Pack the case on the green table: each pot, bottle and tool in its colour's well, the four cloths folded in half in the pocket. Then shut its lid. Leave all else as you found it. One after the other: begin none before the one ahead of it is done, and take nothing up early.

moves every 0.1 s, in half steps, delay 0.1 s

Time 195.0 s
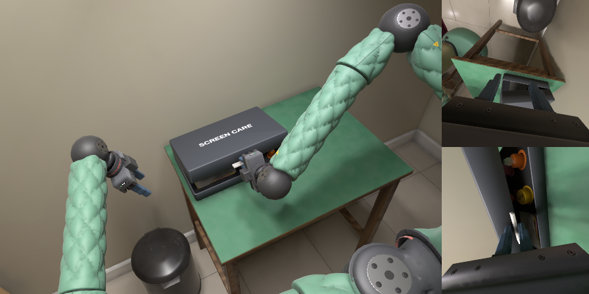C547 R498716431464551578521586454016e605623453 L426708407539590518458500591059e434677275

hold
hold
R502500499501500502500
R503504497502500501500
R505508494504500501500
R505512494505500503500e478510490
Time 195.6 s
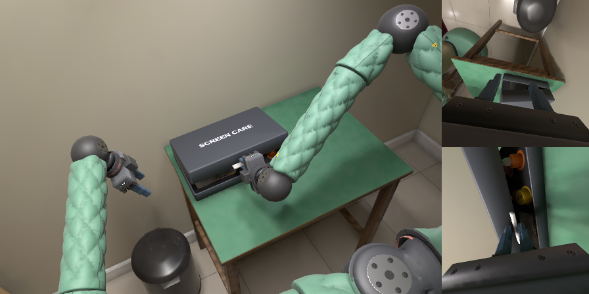C547 R498717430464550579521587455015e605623452 L426708407539590518458500591059e434677275

R505516494505500503500
R504516493505500503500
R505520494507500504500
R503520495507500504500
R503518495507500502500e479530500
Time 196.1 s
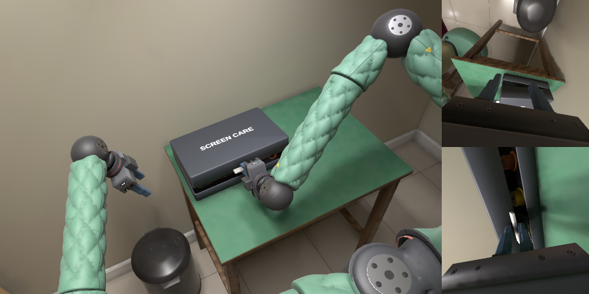C547 R499722429463545581519589459015e601625450 L426708407539590518458500591059e434677275

R503514497505500503500e486538508
R503514497505500503500e489544514
R503512497e491542511
R503510497504500501500e489532505
R504506499
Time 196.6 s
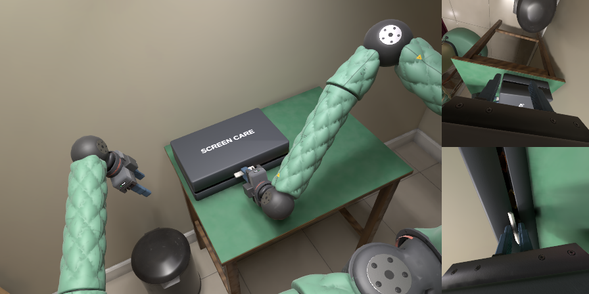C547 R499726429462540583517591463015e598632452 L426708407539590518458500591059e434677275

R503506497502500501500
R503506497
R501506498502500501500
R502506499
R502508499
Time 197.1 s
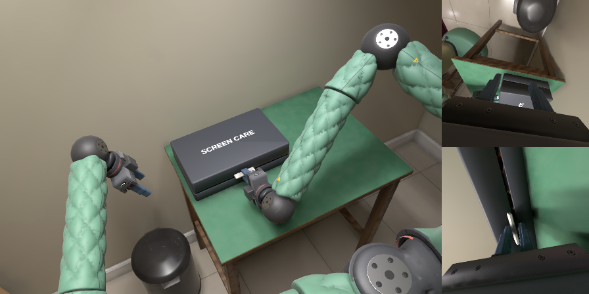C547 R499728429461537584515593466017e597634452 L426708407539590518458500591059e434677275

hold
hold
hold
R502504499
hold
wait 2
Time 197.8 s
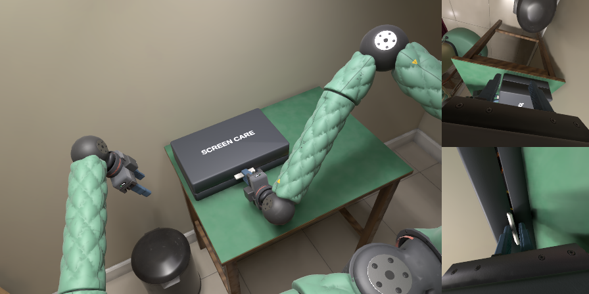C547 R499729429461536585515593467017e596635452 L426708407539590518458500591059e434677276

R502504499
R502506499
hold
R502506499
hold
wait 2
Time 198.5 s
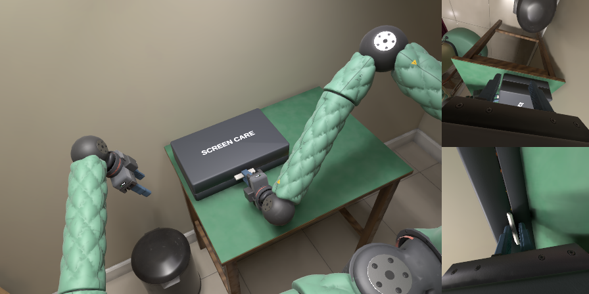C547 R499729429461536585515593467017e596635452 L426708407539590518458500591059e434677275

R502504499
R502506499
R502508499
hold
R502506499
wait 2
R502508499
hold
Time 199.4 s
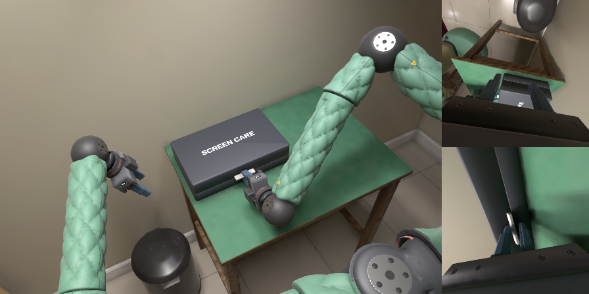C547 R499730428461536585515593467018e596636451 L426708407539590518458500591059e434677276

R502510499496500499507
hold
R502510499
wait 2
R502508499
R502504499
R502500499
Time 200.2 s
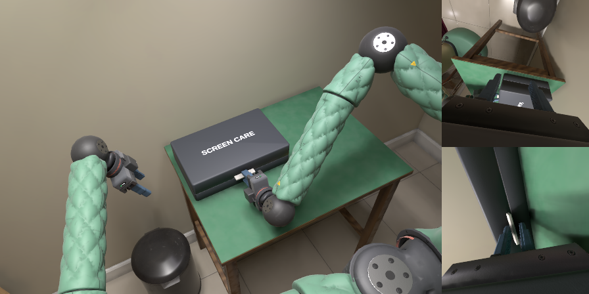C547 R499730428461535585514594468019e596636451 L426708407539590518458500591059e434677276

R502498499
R502496499498500499500
R502494499
R502494499500500500510
R502494499500500500500
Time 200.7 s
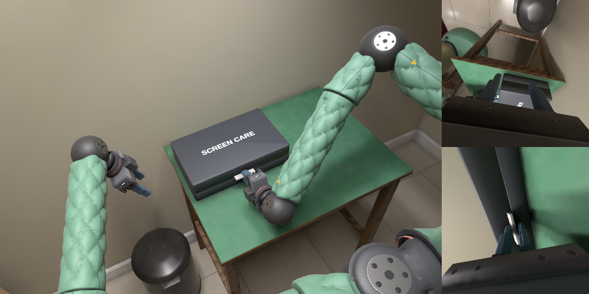C547 R499730429461537584515593466015e596636452 L426708407539590518458500591059e434677275

hold
R502496499500500500496
R502496501
hold
hold
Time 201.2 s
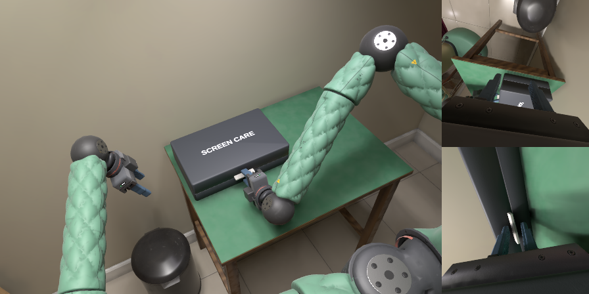C547 R499729428461537584516593466017e597635452 L426708407539590518458500591059e434677275

hold
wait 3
R504494499
R502492499
hold
R501496498
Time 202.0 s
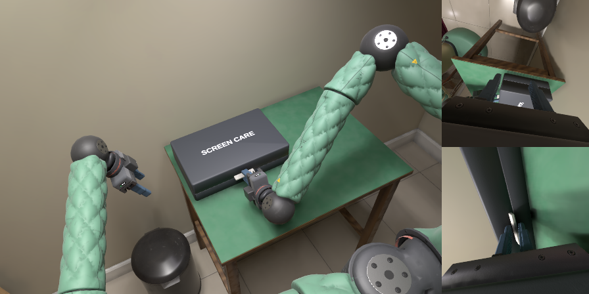C547 R499729429461537584516593466015e597635452 L426708407539590518458500591059e434677275

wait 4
R504494499
hold
R502494499
hold
hold
hold
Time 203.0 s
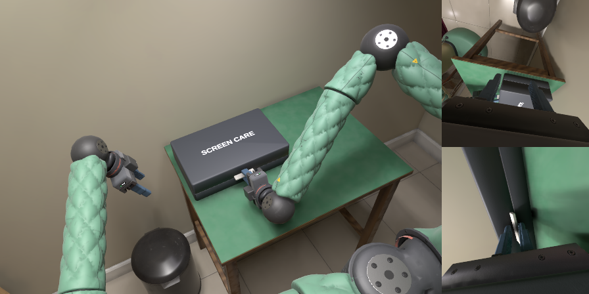C547 R499728429462538584516593466016e597635452 L426708407539590518458500591059e434677275

hold
R503498497 L503496497500500500505
R504500493500500500503e490504493 L503496497500500500509
R508500485 L502496499
R512498478500500500511 L502496499500500500504
R514496471
R520492467500500500511 L502496499500500500503
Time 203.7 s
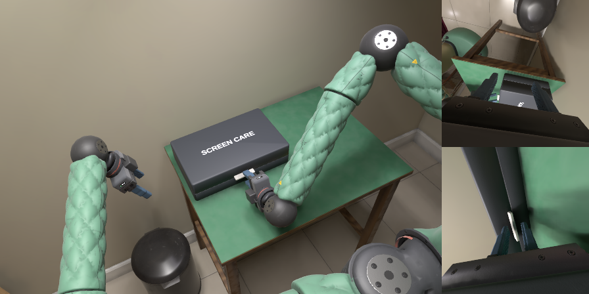C547 R501729425462538584516593466026e596634451 L426708407539590518458500591072e434677275

R530482468495500497500
R538472474488500495511 L504496499501500502504
R544464487484500494500e541484526
R548458494479500492510e555480532 L504494499500500500504
R549454496478500490500
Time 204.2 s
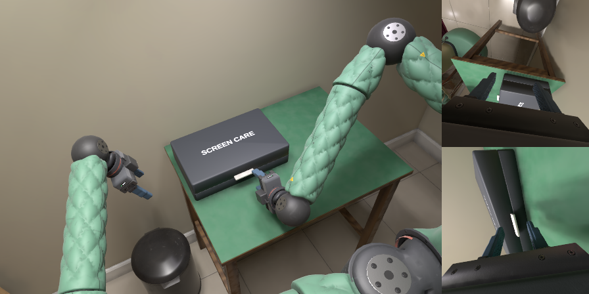C547 R510723419463547580519588458057e601632454 L426708407538591518458499591083e434677275

R547452497478500490510 L502498499500500500504
R545454497479500492500
R548454499479500492511 L501496498500500500504
R549454498479500492500
R549452496478502490510 L502496499500500500504
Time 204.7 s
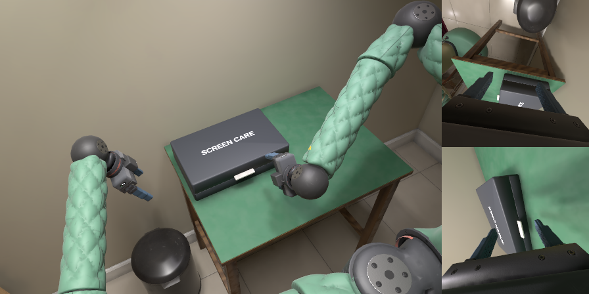C547 R522711419468565569527576441079e619627463 L426708407539590518458500591091e434677275

R549452496478502490500 L502496499
R547456497480500489509e558492520 L502496499500500500504
R545456497481500491500e556494519
R543456496481500493507e551498516 L504496499500500500503
R539464497483500492500
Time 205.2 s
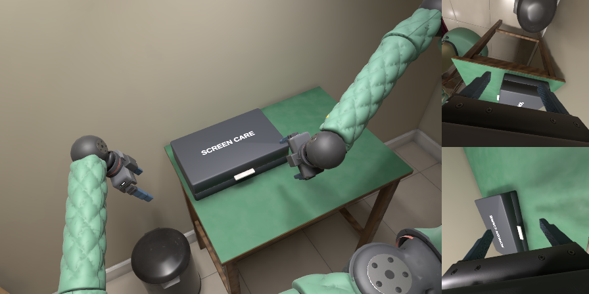C547 R534700419474579556533561428105e636624470 L426708407539590518458500591102e434677276

R534470496486500494504 L501496498501500502504
R526474497488500495500
R520478498491500496500 L501496498500500500504
R514484498
R510490499498500499500
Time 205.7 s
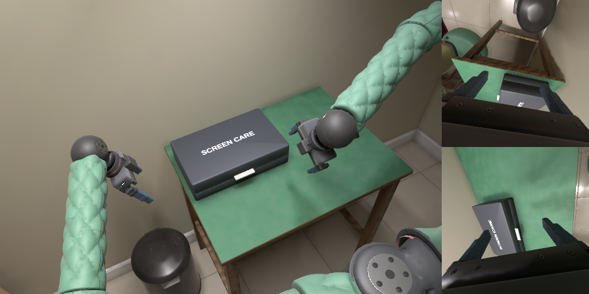C547 R541693418478586546536551422109e647624473 L426708407539591518458500591110e434677275

R506494498
hold
hold
hold
hold
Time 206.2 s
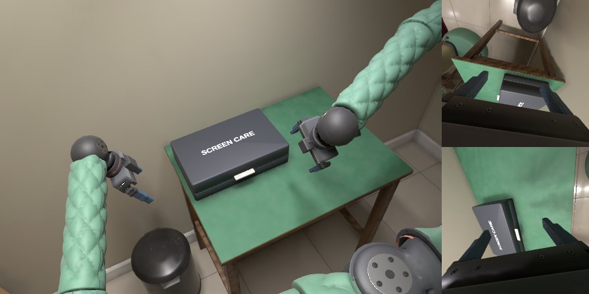C547 R541692418479586546536550422109e648624473 L426708407539590518458500591110e434677275

hold
hold
hold
hold
hold
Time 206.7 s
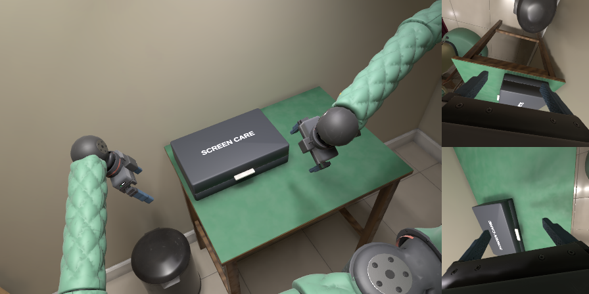C547 R541692418479586546536550422109e648624473 L426708407539591518458500591110e434677275

done
